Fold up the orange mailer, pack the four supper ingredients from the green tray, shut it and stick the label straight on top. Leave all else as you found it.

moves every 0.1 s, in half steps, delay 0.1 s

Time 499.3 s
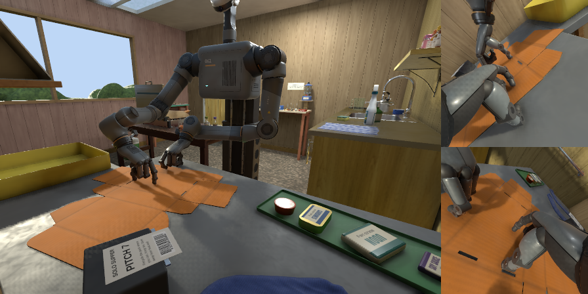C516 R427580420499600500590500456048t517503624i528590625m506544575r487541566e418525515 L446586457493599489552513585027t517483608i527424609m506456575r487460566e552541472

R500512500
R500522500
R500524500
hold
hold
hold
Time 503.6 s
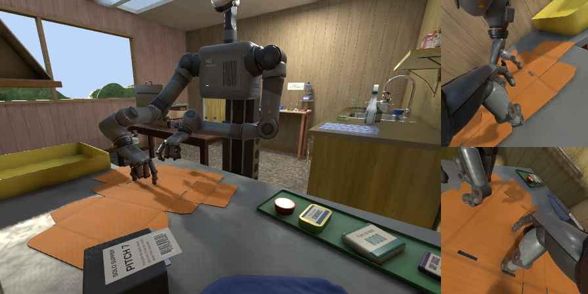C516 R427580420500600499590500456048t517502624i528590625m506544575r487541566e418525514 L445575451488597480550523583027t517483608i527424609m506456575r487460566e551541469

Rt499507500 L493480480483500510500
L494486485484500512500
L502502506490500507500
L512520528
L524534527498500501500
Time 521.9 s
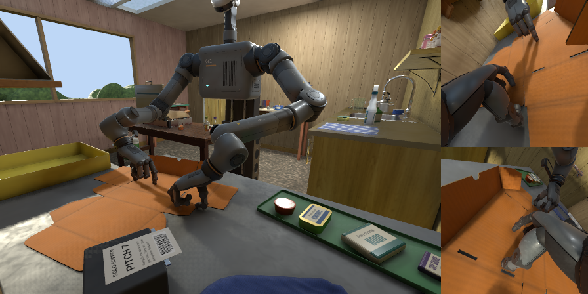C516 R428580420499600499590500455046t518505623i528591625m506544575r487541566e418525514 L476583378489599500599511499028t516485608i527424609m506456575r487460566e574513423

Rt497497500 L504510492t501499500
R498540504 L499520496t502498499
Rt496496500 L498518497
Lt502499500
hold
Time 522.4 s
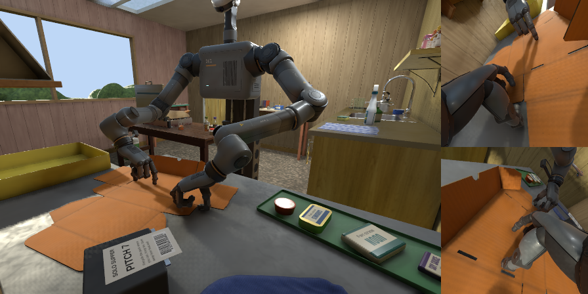C516 R428580419500600499589500455046t518504624i527589625m506544575r487541566e418525514 L478584377488599500599512499027t516483607i527424609m506456575r487460566e575513424

R496540505 L494512499
L493510500
L490508500
Rt495497499 L487504502t502500501
R496538505 L487504502
L486504500
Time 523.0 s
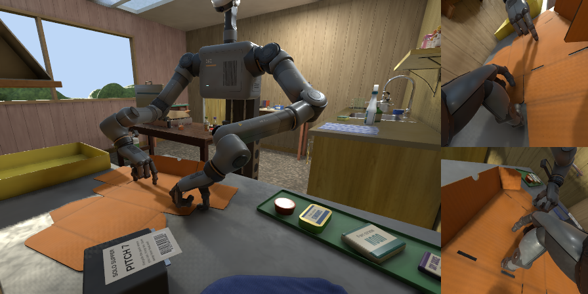C516 R428580419500600499589500455046t518504623i527589625m506544575r487541566e418525514 L477584377488599500599512499027t518483608i527424609m506456575r487460566e574513424

R496538505 L486506500
Ri501506500 L487506502
L487506502t500499499
Rt495497500
hold
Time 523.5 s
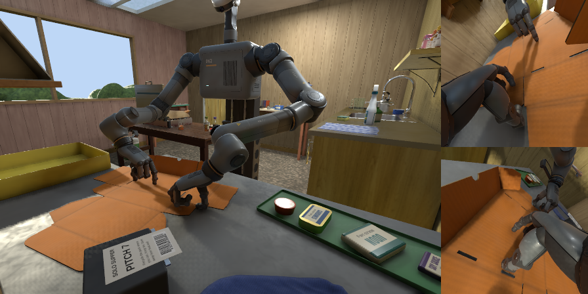C516 R428580419500600499589499455047t516503623i527589626m506544575r487541566e418525514 L476584378488599500599512499029t517485608i527424609m506456575r487460566e574513424

Ri501506499 Lt501498499
Lt501497499
L489504498
Ri501507499 L492502499
Rt497498500 L490498497t501496499
L489494498
L487486499
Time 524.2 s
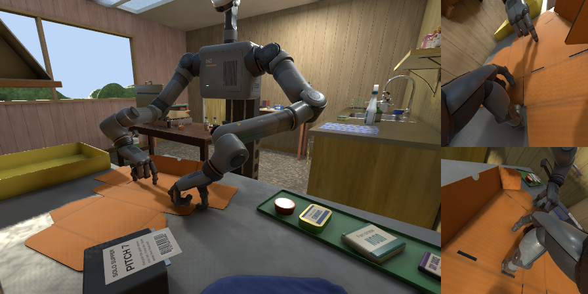C516 R428580419500600499589500455047t516503623i527590625m506544575r487541566e418525514 L476584378488599500599512499028t517485608i527424609m506456575r487460566e574513424

L486480500
L483474500502498506500t501496498
L483472500501498512500
L480472502500500517500t502495498
L478472503501500519500
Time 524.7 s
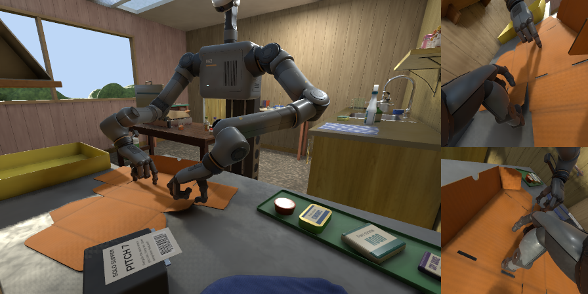C516 R428580419499600499589500455047t516503624i527590625m506544575r487541566e418525514 L475578378484599500599516500028t517484608i527424609m506456575r487460566e576512424

Rt498498500 L475474506502500520500
Ri501507500 L473478507502500523500
Rt498498499 L472482505500502524500
L475488503501502522500t500499500
L500506493503500510500
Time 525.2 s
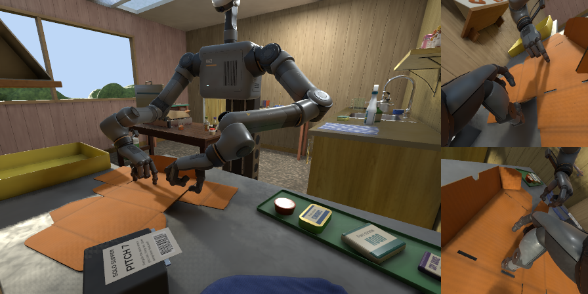C516 R428580419499600499589500455047t516504624i527590625m506544575r487541566e418525514 L471569380466594500594534498024t518481606i527424609m506456575r487460566e580513426

L526528481502498499500
L534544476t499501501
L530550476t499502501
R498536504t499497500 L517546483t499502501
L506538491
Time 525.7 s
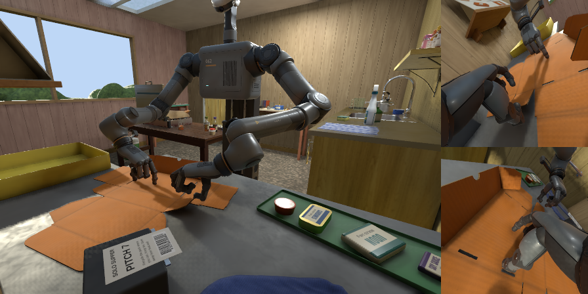C516 R428580420500600499590499455046t516504623i528591625m506544575r487541566e418525514 L476575377462593501593538499025t518482607i527424609m506456575r487460566e580516429

L495526496t500501500
Ri501505499 L489520498t500501500
L480512502
Rt499497501 L473504504
Ri501504500 L470492506
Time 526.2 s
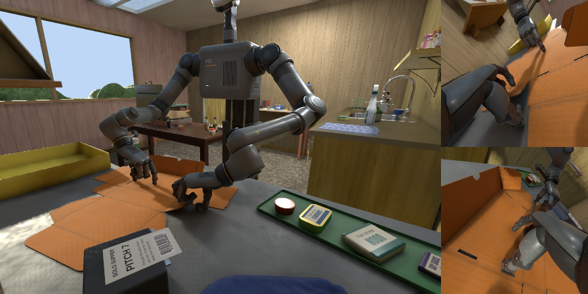C516 R428580419500600499590500456047t517504623i528591625m506544575r487541566e418525514 L475581377463593500593538499027t517483607i527424609m506456575r487460566e578518430

L471482508
L469470508
R496538505 L460462509502502499500e494484482
L446464514502508499500e479486478
L434472517500514500500
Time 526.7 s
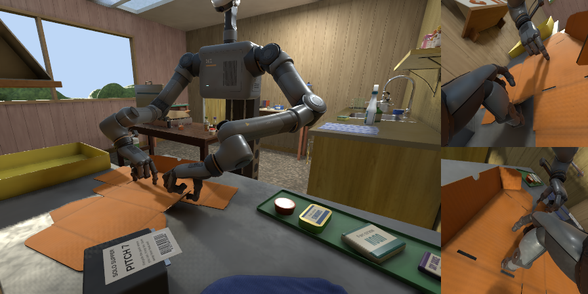C516 R428580419499600499590500456047t517504624i527590625m506544575r487541566e418525513 L466573381463593501593537498027t517484607i527424609m506456575r487460566e575516426

L425488519500518500500
L424508517500518500500
L431526517
L444540518t500499500
L460548513502500499500
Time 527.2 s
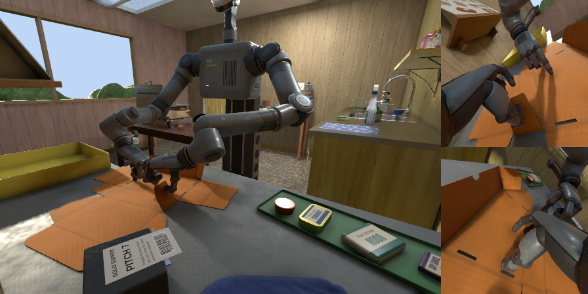C516 R428580419499600499590500456047t517504624i527590625m506544575r487541566e418525514 L450572386463593505592537486027t517484607i527424609m506456575r487460566e562517424

Rt498497499 L473540504
L490508497
L507468493
Rt498496500 L526434484499504496500
L543420482499510491500e547458469
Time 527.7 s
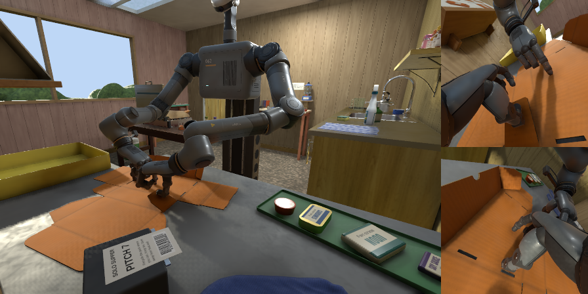C516 R428580419500600499590500456047t517504623i528591625m506544575r487541566e418525514 L445575388463593506592537486026t517483607i527424609m506456575r487460566e558518424

L565430481498512487500
L584456484498510484500
L598482489498508484500
L606504494498506484500
L605518496498506487500
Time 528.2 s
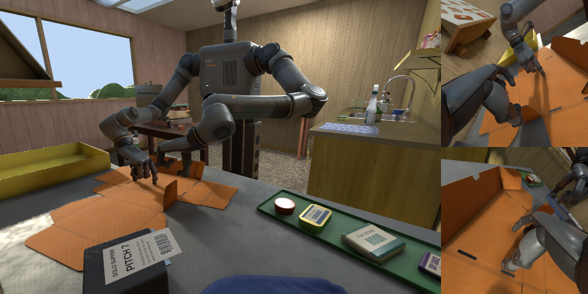C516 R428580419500600499590500456047t517504623i528590625m506544575r487541566e418525514 L465559386474596506594526478026t517483607i527424609m506456575r487460566e574508420

L603526500498506487500
L599542508499506488500e562474522
L589558515500506490500
L581570521499506491500
L568574520500506493500
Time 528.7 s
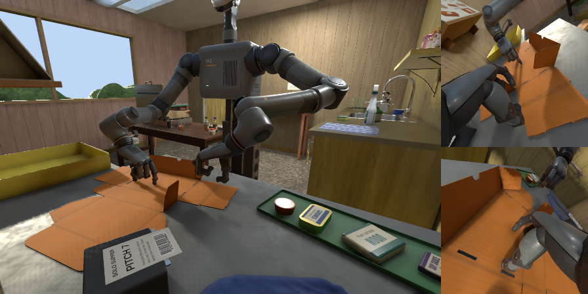C516 R428580419500600499590500456047t517504623i527590625m506544575r487541566e418525514 L496569389485599504595515472026t517483607i527424609m506456575r487460566e594502428

L543570512
L517560503
L502546499500500497500
L498532497
hold
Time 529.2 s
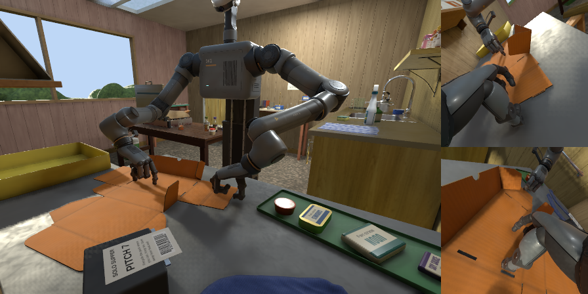C516 R428580419500600499590500456047t517504623i527590625m506544575r487541566e418525514 L505584392488599504595512470026t517483607i527424609m506456575r487460566e595506431

L497508495
Lt499501501
hold
L495508496
Rt499496499 L493506497
L489504498t499502501
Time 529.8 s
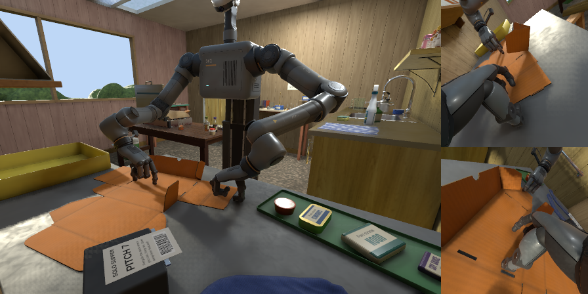C516 R428580419500600499590500456047t517504623i527590625m506544575r487541566e418525514 L505584392489599504595511470026t518483607i527424609m506456575r487460566e595506431

L487504499
Rt499497500 L487506499
L487506499
Rt499498500 L487506499t499500501
Rt499498500 L490506500t500499501
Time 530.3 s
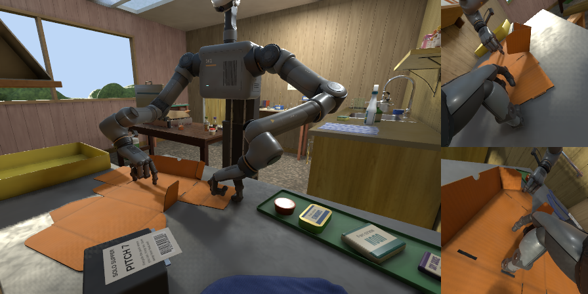C516 R428580419500600499590499456047t517503623i528590625m506544575r487541566e418525514 L503584393489599504595511470028t517485608i527424609m506456575r487460566e594506431

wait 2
Rt499499501 L492506499t500498500
L488506501
L488504501
L488502501t500498499
L488498501t501497499
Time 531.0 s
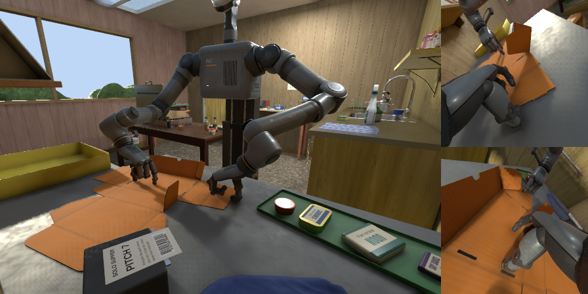C516 R428580419500600499590500456047t517504624i527590625m506544575r487541566e418525514 L502584393489599503595511470029t517485609i527424609m506456575r487460566e594506430

L488494501
L488488501t501496498
L488484501501500502500
L486478500502500506500t501495498
L484474502505500511500
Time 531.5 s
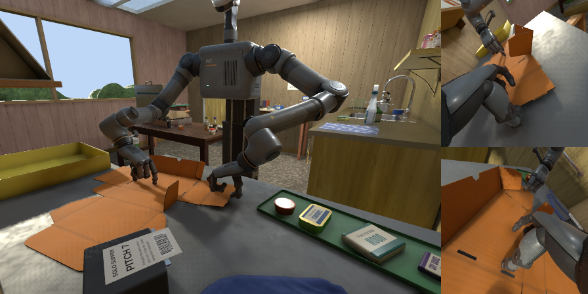C516 R428580419500600499590500456047t517504624i527590625m506544575r487541566e418524514 L502580393487599503595513470029t517485608i527424609m506456575r487460566e595505431

L482472503507500517500t501495498
L481472504508500521500
L477474506510502525500t501495498
L475474506511502526500t501495498
Rt499498499 L471478508511500526500
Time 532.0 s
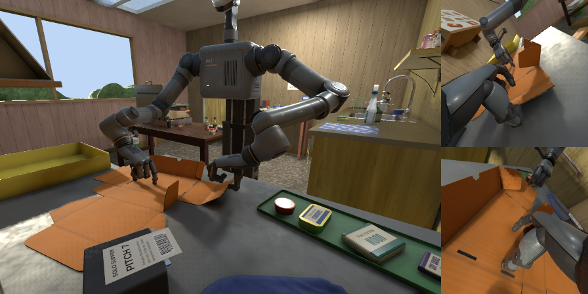C516 R428580419499600499590500456047t517504624i527590625m506544575r487541566e418524514 L500573394471595509591530471027t517484607i527424609m506456575r487460566e597506433

L471484508509500523500e496518512
L477494506506500515500
Lt501500500
Lt501501501
Rt499499500 L490510500t500502502
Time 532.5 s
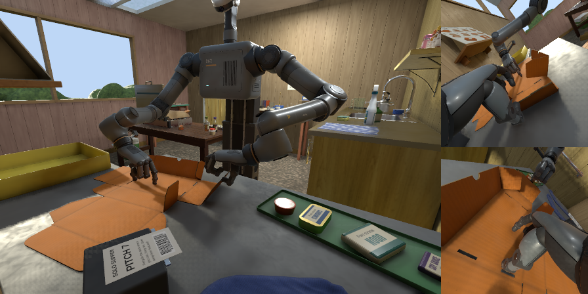C516 R428580419500600499590499456047t517504623i528590625m506544575r487541566e418525514 L496568395459590513586543472023t518480606i527424609m506456575r487460566e597508435

Rt499499501 L494512499502500499500t500503502
Ri500504500 L515520490500500493500t500503502
L534532483498500487500t500503502
L535548480497500485500t500502501
L523556484496500488500
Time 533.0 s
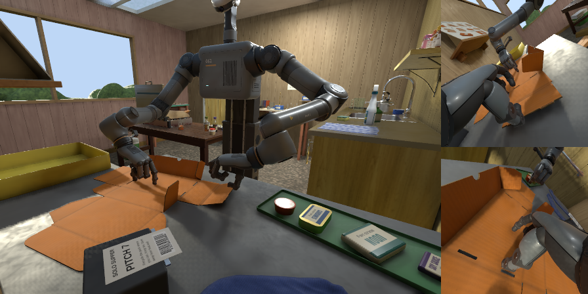C516 R428580419499600499590500456046t517504623i528591625m506544575r487541566e418525514 L501572393465593511588537472026t518483608i527424609m506456575r487460566e598508435

R498538504i500503500 L505550489497500492500
L494534495
L480520502
L470506506
L469490508502500503500
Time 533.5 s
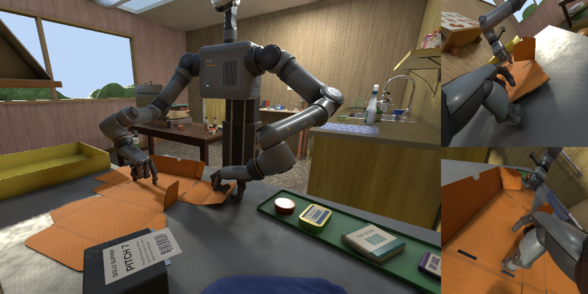C516 R428580419500600499590500456047t517504624i528590625m506544575r487541566e418525514 L501581393469595510590533471027t518484608i527424609m506456575r487460566e594511435

R496538505i500503500 L470472506503500505500e502492496
L469450508503500505500e509482491
Rt499498500 L461434511503500505500e512478489
L449426514e507478485
L436424521t499499499e498478480
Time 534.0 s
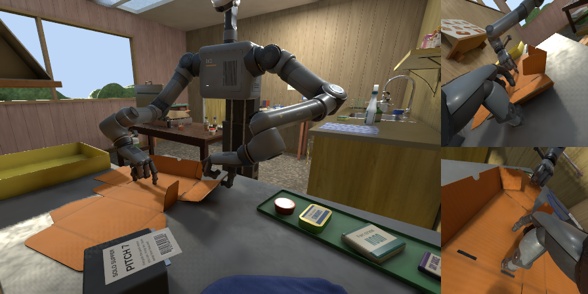C516 R428580419500600499590500456047t517503623i527590625m506544575r487541566e418525513 L492567397465593512589537472028t518484608i527424609m506456575r487460566e596507433

L424432527500500500500e485484476
L415446529e473494472
L407464532
L401480533
L402498535t501500500
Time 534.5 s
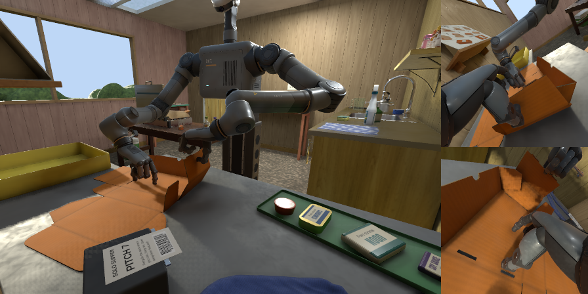C516 R428580419500600499590500456047t517503623i527590625m506544575r487541566e418525513 L472554405465593511589537472027t517483607i527424609m506456575r487460566e590505427

L412512531
L444514518
hold
Lt500500501
L498504494
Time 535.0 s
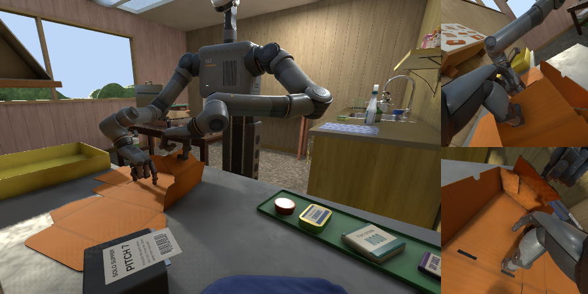C516 R428580419500600499590500456047t517504624i527590625m506544575r487541566e418524514 L457554411465593511589537472027t517483607i527424609m506456575r487460566e578510423

hold
R496534505t499496500i501506500 L500502493
R497512502502502499500i501506499 L524490483498500494500
R497486500502504499500t499495499 L549476472497500490500
R497454500t500494499i500501499 L558462471497500485500
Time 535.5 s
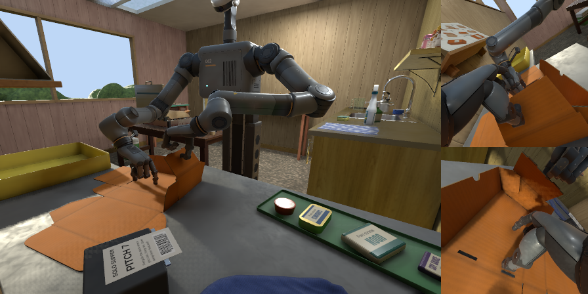C516 R428579419500600500589500455052t516501623i528595624m506544575r487541566e418525514 L463552408468594510590533472027t517483608i527424609m506456575r487460566e583507423

R500424500t501498500i500497500 L551452481494500482500
R501420502500500500500t501501501i500497501 L524454495492502479500t500500499
R500428500 L498466504493502476500
R499460498 L490484503496500483500
hold
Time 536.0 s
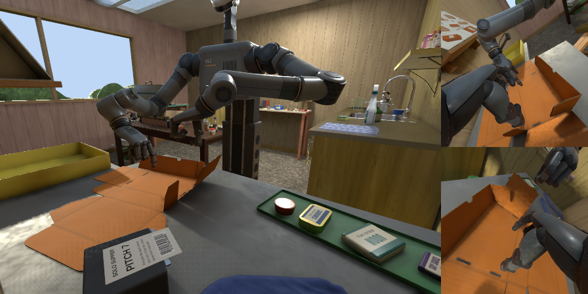C516 R428561419500600500589500454051t517500624i528593625m506544575r487541566e414522515 L469542406485599505594516470027t517483607i527424609m506456575r487460566e584498418

R500500500
hold
L500500500
hold
hold
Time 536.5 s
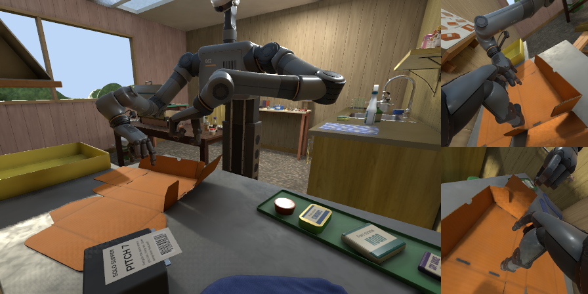C516 R428561419500600500589500454051t517501624i528592625m506544575r487541566e414522515 L469542406485599505594516470027t517483607i527424609m506456575r487460566e583498418

R500504500
hold
hold
R500500500
hold
R500500510499504498500t500503499i500495497 L490504503498500494500t500506505i501494505
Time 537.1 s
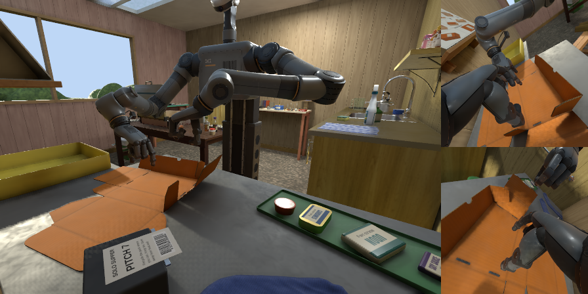C516 R428561419500600500589500454051t517501624i528592625m506544575r487541566e414522515 L469542406485599505594516470027t517483607i527424609m506456575r487460566e583498418

R500500527498510497500t500507493i499490489 L469510505495500486500t500511512i501489512
R497500551495518493500t500511487i499488485 L453528506493500483500t499513515i500490514
R493498573491526491500t500511485i499490487 L447554508494500482500t499508510
R494498585491530491500t500506491i500497494 L458576510495498486500i500497504
R498498590491530491500t500503495i500498498 L479588508497498492500
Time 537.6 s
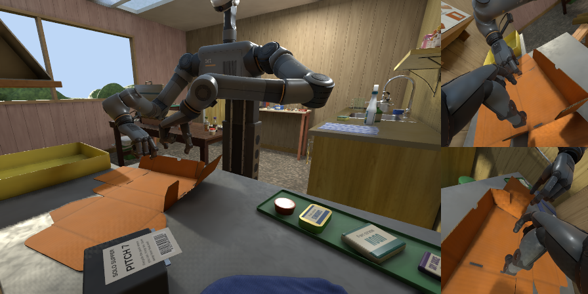C516 R427561431505600495581493441030t517514610i527577610m506544575r487541566e416528536 L459551407498600502595502470046t516497623i527412624m506456575r487460566e569503414

R499498589492530489500t500501499i500498499 L493596505
R499498589492530489500t500505500i499494499m500500498r500500498e553510617 L498596501498500501500t500501500
R493512586493528490500t500502500i500499500m500501500r500499500 L497586502
R485534582494526492500t500500499i500502500m500500501r500500501 L497568502
R478552559493518493500i500503501m500500501 L498548501
